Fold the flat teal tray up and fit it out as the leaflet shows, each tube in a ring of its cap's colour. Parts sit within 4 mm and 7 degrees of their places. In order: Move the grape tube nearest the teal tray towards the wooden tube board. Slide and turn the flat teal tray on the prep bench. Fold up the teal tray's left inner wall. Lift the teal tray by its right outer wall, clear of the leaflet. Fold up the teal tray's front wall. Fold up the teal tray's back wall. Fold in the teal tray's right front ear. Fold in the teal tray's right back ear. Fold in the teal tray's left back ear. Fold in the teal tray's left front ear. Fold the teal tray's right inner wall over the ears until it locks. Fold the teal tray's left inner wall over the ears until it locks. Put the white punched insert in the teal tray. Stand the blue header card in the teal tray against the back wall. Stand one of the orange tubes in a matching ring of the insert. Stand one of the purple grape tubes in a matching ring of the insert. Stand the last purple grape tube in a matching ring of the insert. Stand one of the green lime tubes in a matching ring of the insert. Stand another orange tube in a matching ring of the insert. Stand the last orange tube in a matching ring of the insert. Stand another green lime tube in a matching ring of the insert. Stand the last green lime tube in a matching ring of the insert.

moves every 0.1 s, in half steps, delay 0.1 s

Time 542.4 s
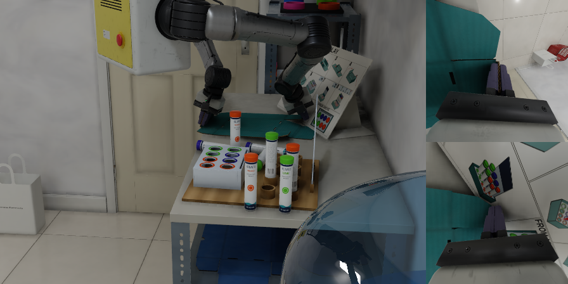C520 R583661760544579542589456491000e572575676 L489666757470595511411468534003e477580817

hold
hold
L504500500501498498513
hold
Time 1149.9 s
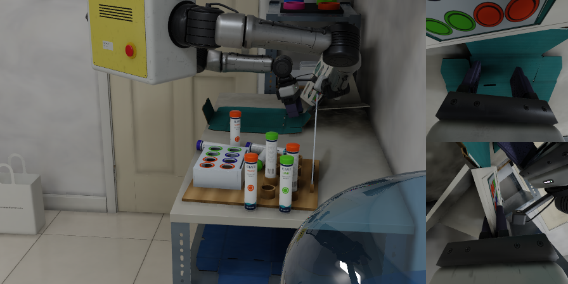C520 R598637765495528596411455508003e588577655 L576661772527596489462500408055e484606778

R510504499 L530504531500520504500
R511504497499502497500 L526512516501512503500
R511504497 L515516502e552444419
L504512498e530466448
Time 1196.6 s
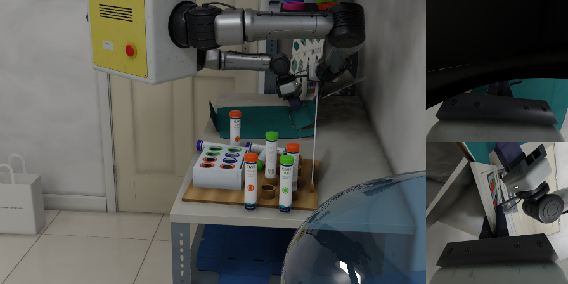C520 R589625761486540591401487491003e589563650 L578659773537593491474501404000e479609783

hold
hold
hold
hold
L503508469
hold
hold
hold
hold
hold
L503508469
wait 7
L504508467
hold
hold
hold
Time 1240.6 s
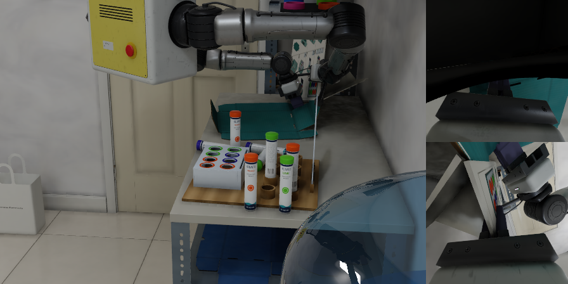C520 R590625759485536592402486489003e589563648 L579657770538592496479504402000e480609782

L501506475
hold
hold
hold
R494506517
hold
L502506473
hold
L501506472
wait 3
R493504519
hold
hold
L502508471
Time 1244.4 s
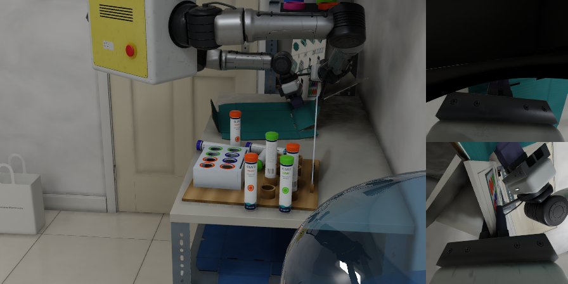C520 R590625759485536592402486489003e589563648 L579657770538593497480505402000e480609782

hold
hold
L503508464
hold
hold
L502508463
hold
R490506524
L503508462
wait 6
R491506525 L504508460
hold
R489506526
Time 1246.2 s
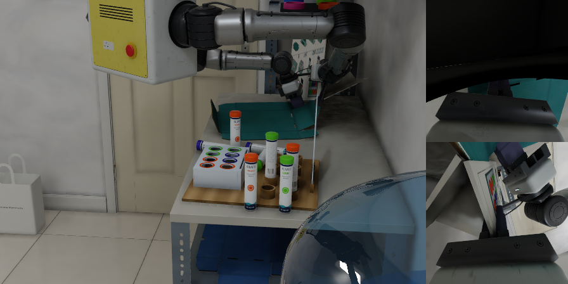C520 R590625759484536592402486489003e589563649 L579657770538593497480505402000e480609782

hold
hold
hold
R490506527
L503510457
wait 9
L504510455
hold
hold
hold
L502510454
hold
hold
hold
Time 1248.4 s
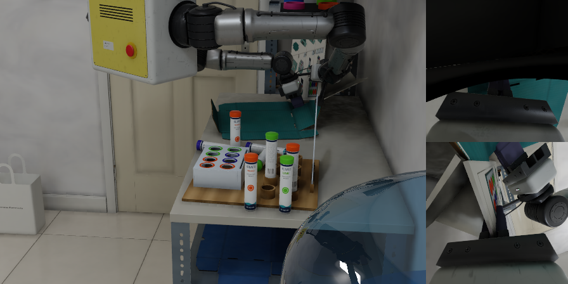C520 R590625759484536592402486489003e589563648 L579656770538593497481505402000e480609781

hold
hold
hold
hold
hold
hold
L502510454
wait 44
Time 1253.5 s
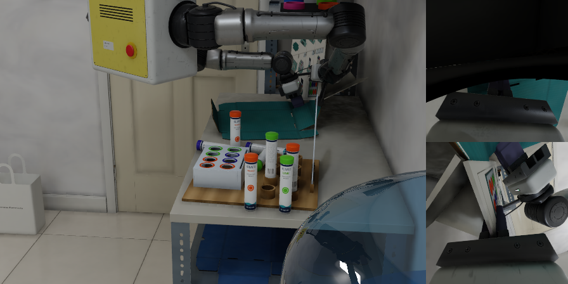C520 R590625759484536592402487489003e589563648 L579656770538592497481505402000e480609782

hold
hold
hold
hold
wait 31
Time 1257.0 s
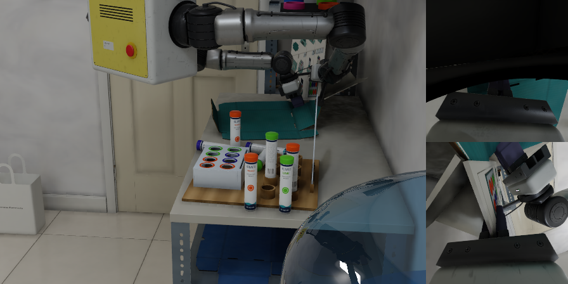C520 R590625759484536592402487489003e589563648 L579656770538592497481505402000e480609782

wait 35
R489504529
hold
hold
hold
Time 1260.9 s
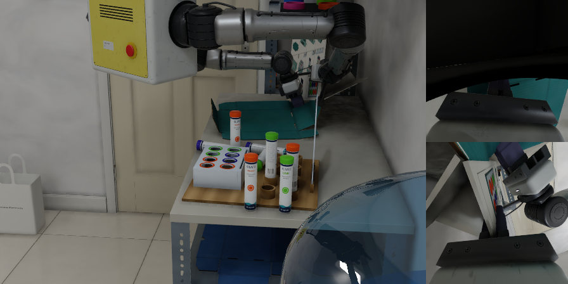C520 R590625759484536592402486488003e589563649 L579656770538592497481505402000e480609782

hold
hold
hold
hold
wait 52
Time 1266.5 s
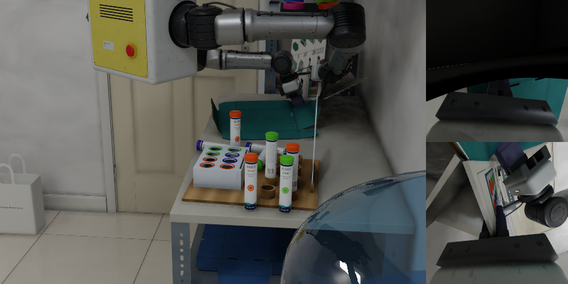C520 R590625759484536592402486488003e589563649 L579656770538592497481505402000e480609782

hold
hold
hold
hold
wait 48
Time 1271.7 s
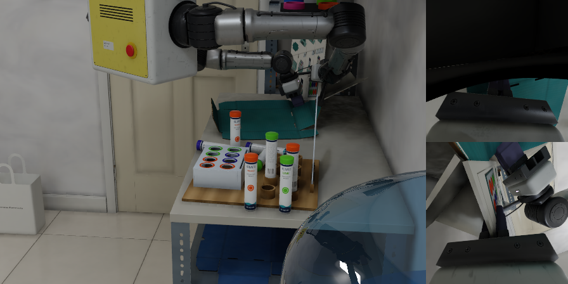C520 R590625759484536592402487488003e589563649 L579656770539592497481505402000e480609782

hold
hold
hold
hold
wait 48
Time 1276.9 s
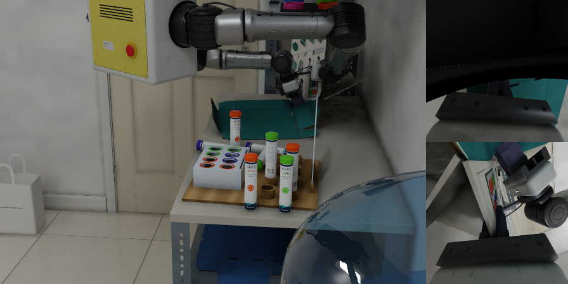C520 R590625759484536592402487488003e589563649 L580655770539592497481505402000e480609782

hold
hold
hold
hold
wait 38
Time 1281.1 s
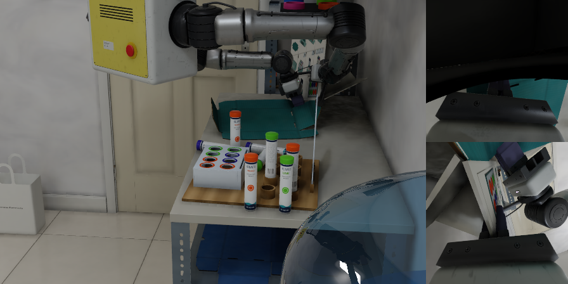C520 R590625759484536592402487488003e589563649 L580655770539592497481505402000e480609782

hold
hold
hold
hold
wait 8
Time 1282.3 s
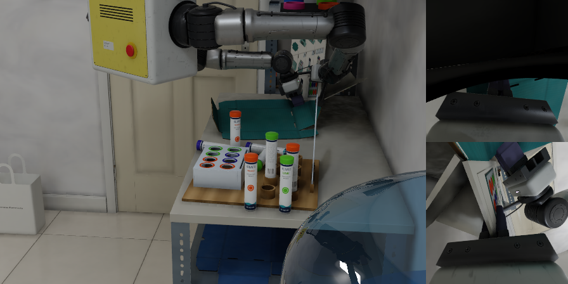C520 R590625759484536592402487488003e589563649 L580655770539592497481505402000e480609782

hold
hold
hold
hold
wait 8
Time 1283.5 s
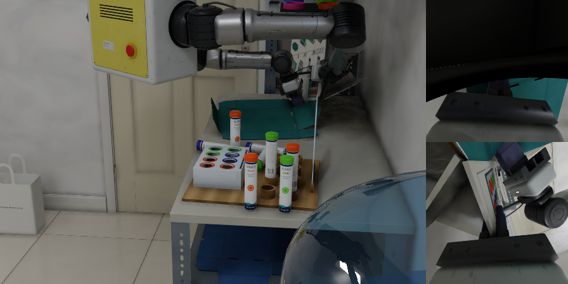C520 R590625759484536592402487488003e589563649 L580655770539592497481505402000e480609782

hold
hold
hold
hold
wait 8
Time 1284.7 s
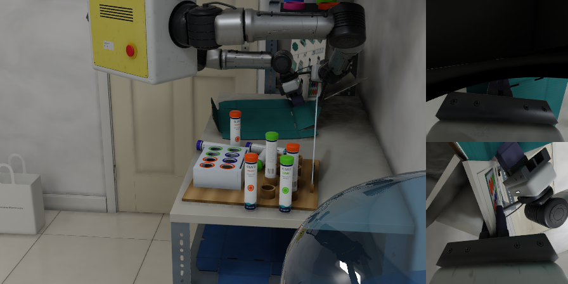C520 R590625759484536592402487488003e589563649 L580655770539592497481505402000e480609782

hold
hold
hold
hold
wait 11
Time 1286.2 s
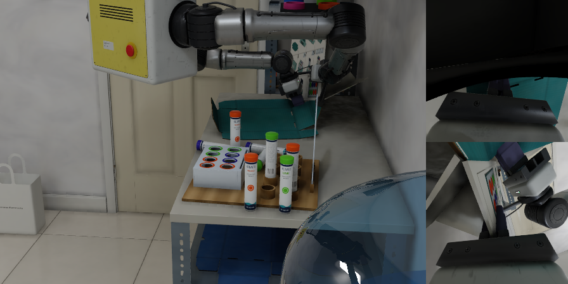C520 R590625759484536592402487488003e589563649 L580655770539592497481505402000e480609782

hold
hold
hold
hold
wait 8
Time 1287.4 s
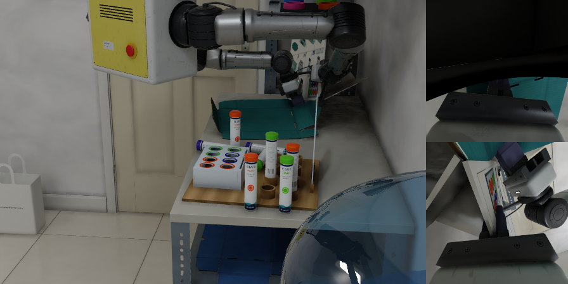C520 R590625759484536592402487488003e589563649 L579655770539592497481505402000e480609782

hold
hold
R489504526
hold
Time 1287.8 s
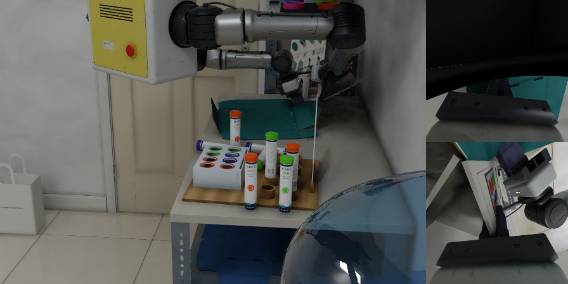C520 R590625759484535592402487488003e589564648 L579655770539592497481505402000e480609782

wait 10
L501518453
hold
hold
hold
L502518452
hold
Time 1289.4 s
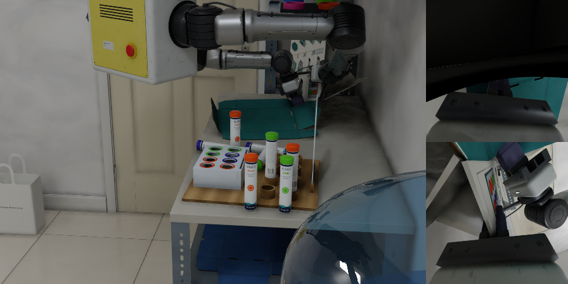C520 R590625759484535592402487488003e589564648 L579655770539592497481505402000e480609782

hold
hold
hold
hold
L503518450
hold
hold
L501518449
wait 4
L502520447
hold
hold
hold
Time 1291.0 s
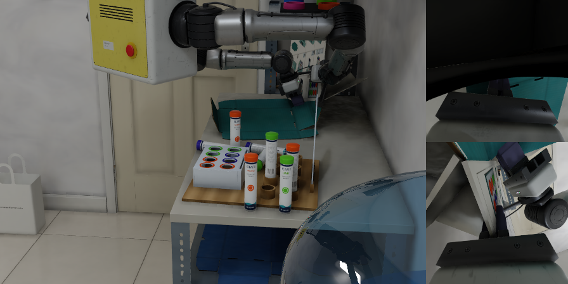C520 R590625759484535592402487488003e589564648 L579655770539592497481505402000e480609782

hold
hold
hold
L502518447
hold
hold
L503518446
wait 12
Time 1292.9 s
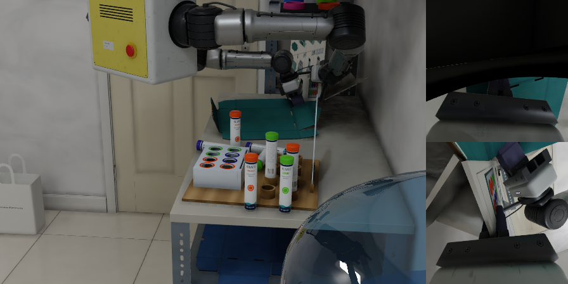C520 R590625759484535592402487488003e589564648 L579655770539592498481505402000e480609782

hold
hold
hold
hold
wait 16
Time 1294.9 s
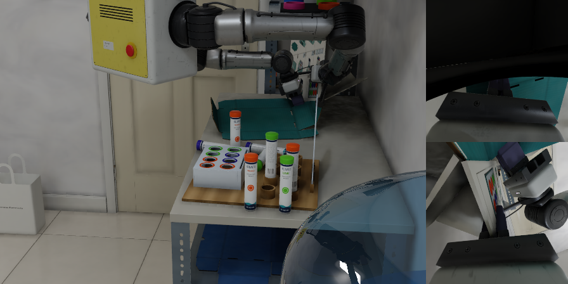C520 R590625759484535592402488488003e589564648 L579655770539592497481505402000e480609782

hold
hold
hold
hold
hold
hold
L502520447
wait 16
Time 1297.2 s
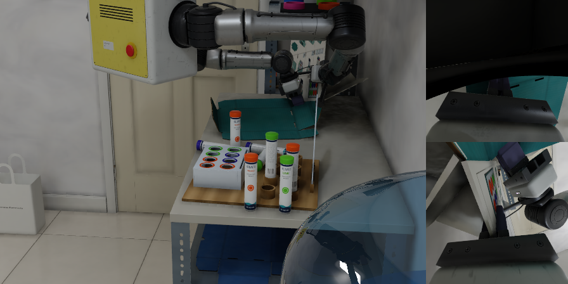C520 R590625759484535592402488488003e589564648 L580655769539592497481505402000e480609782

hold
hold
hold
hold
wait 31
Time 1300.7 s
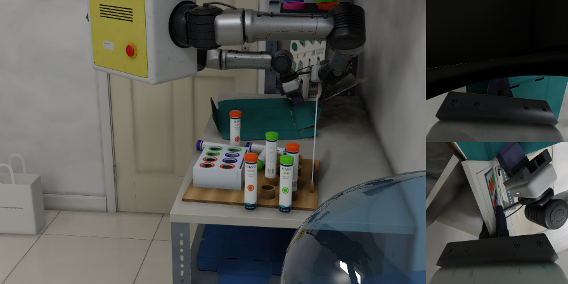C520 R590625759484535592402488488003e589564648 L580655769539592497481505402000e480609782

hold
hold
hold
hold
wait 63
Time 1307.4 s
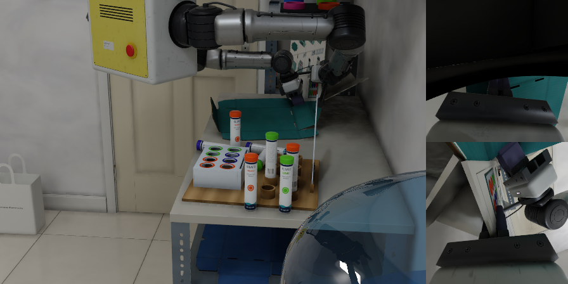C520 R590625759484535592402488488003e589564648 L580655769539592497481505402000e480609782

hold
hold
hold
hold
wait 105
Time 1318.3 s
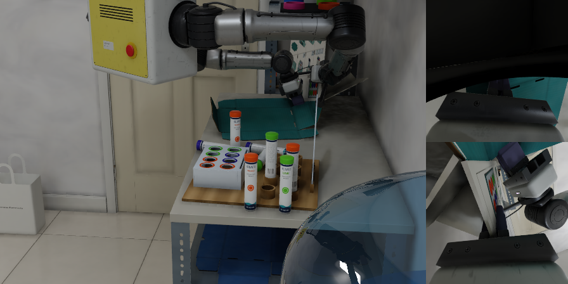C520 R590625759484535592402488488003e589564648 L580655769539592497481505402000e480609782

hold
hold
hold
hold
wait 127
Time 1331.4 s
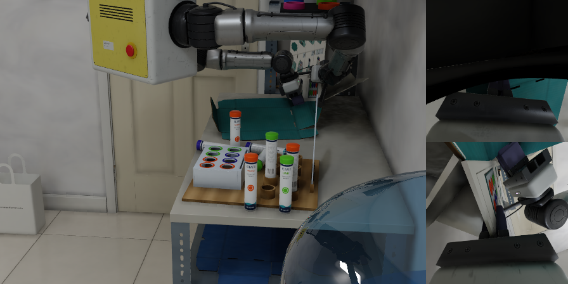C520 R590625759484535592402488488003e589564648 L580655769539592497481505402000e480609781

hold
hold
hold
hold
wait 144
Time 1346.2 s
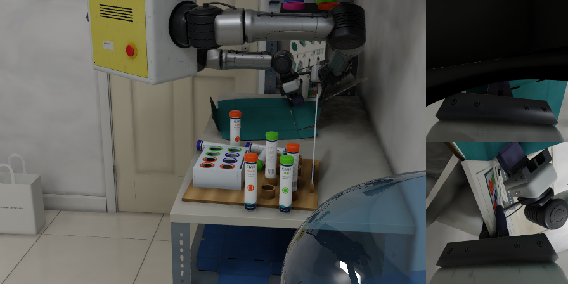C520 R590625759484535592402488488003e589564648 L580655769539592497481505402000e480609781

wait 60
L502518452
hold
hold
hold
L501518449
hold
hold
hold
hold
hold
hold
hold
L502518447
hold
hold
hold
hold
hold
hold
L503518446
hold
hold
hold
hold
hold
hold
hold
hold
hold
hold
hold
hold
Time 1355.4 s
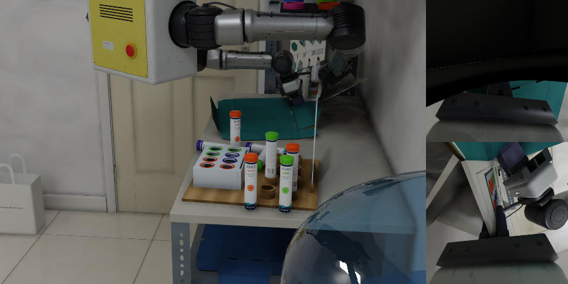C520 R590625759484535592402487488003e589564648 L580655769539592497481505402000e481609781

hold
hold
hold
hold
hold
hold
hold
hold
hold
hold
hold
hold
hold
L503518446
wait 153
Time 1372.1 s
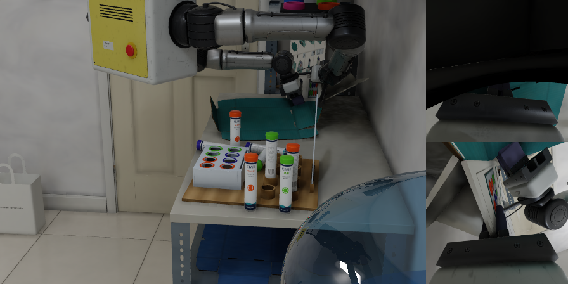C520 R590625759484535592402487488003e589564648 L580656768539592497481505402000e481609781

hold
hold
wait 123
L501516449
hold
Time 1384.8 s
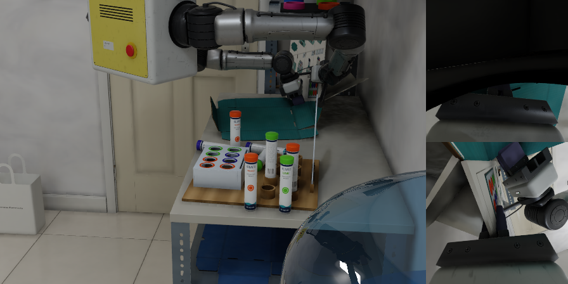C520 R590625759484535592402487488003e589564648 L580656768539592497481505402000e481609781

hold
hold
hold
hold
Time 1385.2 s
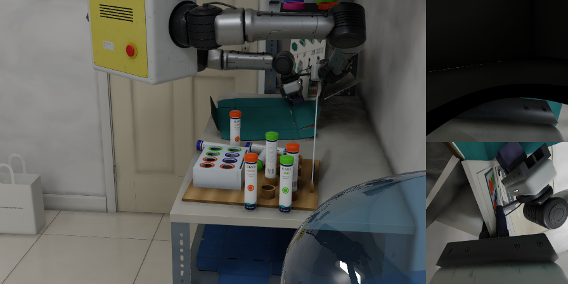C520 R590625759484536592402487488003e589563648 L580656768537593497480505402000e481609780

hold
hold
hold
hold
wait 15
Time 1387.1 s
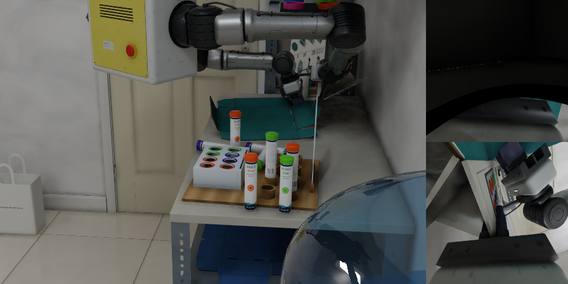C520 R590625759484536592402487488003e589563648 L580656768537593497480504402000e481609780

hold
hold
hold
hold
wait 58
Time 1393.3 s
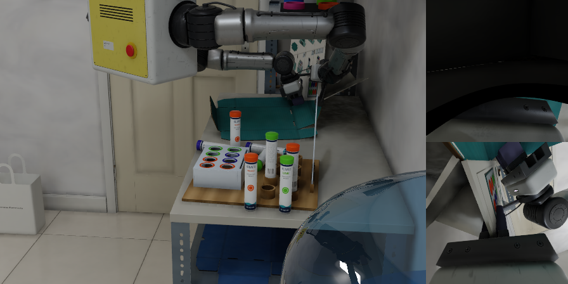C520 R590625759484536592402487488003e589563648 L580656768537593497479505402000e481609780

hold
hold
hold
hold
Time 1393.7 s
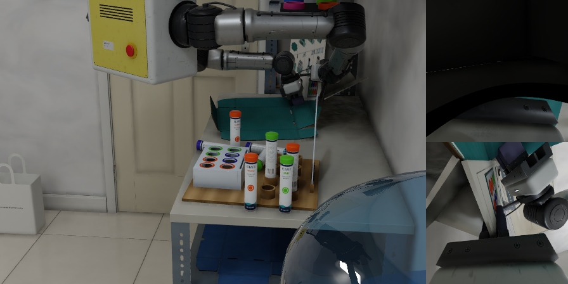C520 R590625759484536592402487488003e589563649 L580656767537593497479505402001e482609780

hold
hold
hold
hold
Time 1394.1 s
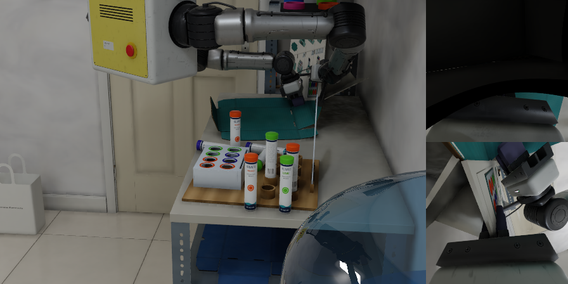C520 R590625759484536592402487488003e589563649 L580656767537593497479506402004e482609780

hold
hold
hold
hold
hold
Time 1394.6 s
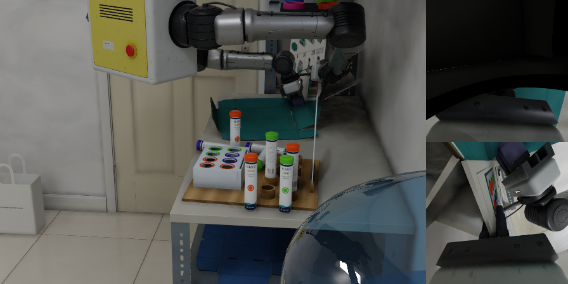C520 R590625759484536592402487488003e589563649 L580656767538593499479507402004e481609780

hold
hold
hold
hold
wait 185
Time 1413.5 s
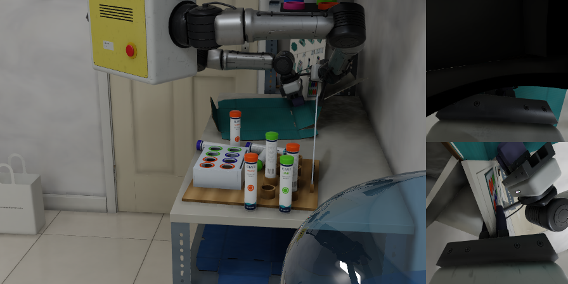C520 R590625759484536592402487488003e589563649 L580656767538593499480507402004e481609780

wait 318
L500514458
L502514459
R492504521
L501514461
L502514463
R493506519 L502514463492506502500
L500512465
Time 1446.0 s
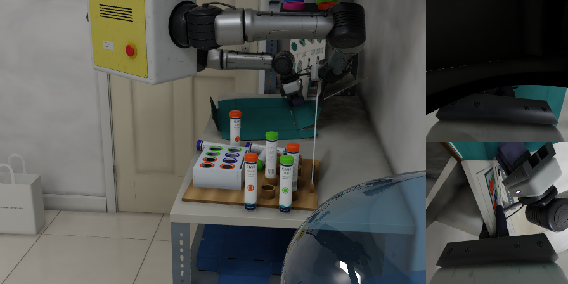C520 R590625759484536592402487488003e589563649 L580656767538593499480508402004e481609780

R494504517 L502512466
L501512468
R495504516 L502510471493506500500
L501510472493506500506
L501510475
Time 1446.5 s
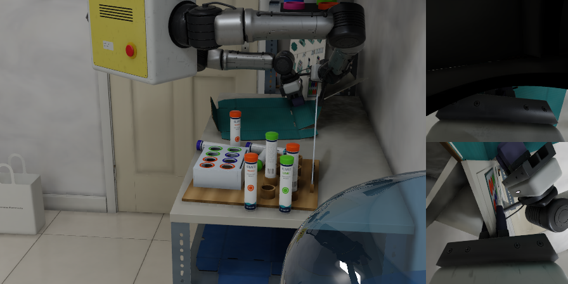C520 R590625760484536592402487488003e589563649 L580656767538593500480508402004e481609780

R494506513
R495506511 L502508478494504501500
L501508479
L503508480
R496506510 L502508482
